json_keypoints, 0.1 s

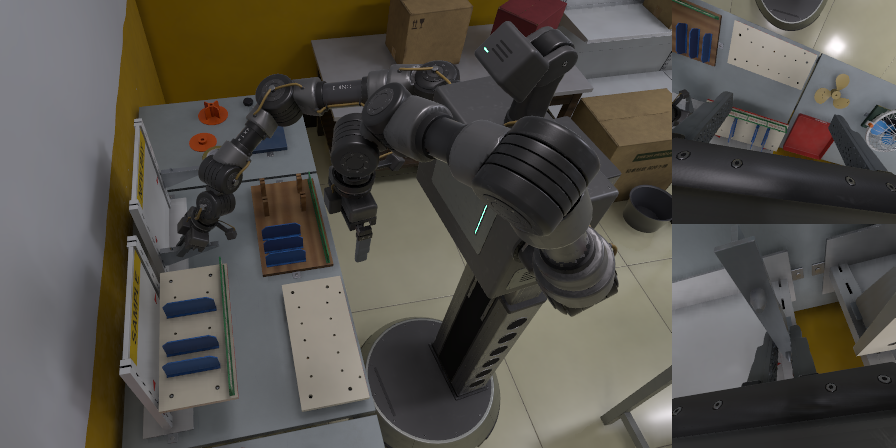R 718 -334 143, 57 -8 -82, 14 99 0, 15. L 385 32 552, 0 0 -100, 0 100 0, 110. Base. Camera 612 548 1287, -22 -57 -79, -94 33 3
{"right": {"points": [649.0, -324.5, 240.9, 715.5, -351.3, 143.0, 720.3, -316.4, 143.1]}, "left": {"points": [385.1, 31.8, 671.8, 385.1, 96.8, 551.8, 385.1, -33.2, 551.9]}, "base": [0.0, 0.0, 0.000]}

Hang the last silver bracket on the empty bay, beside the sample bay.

{"right": {"points": [650.2, -324.9, 239.4, 714.8, -358.9, 140.8, 721.7, -309.1, 141.0]}, "left": {"points": [385.7, 31.6, 671.7, 385.7, 96.6, 551.7, 385.7, -33.4, 551.7]}}
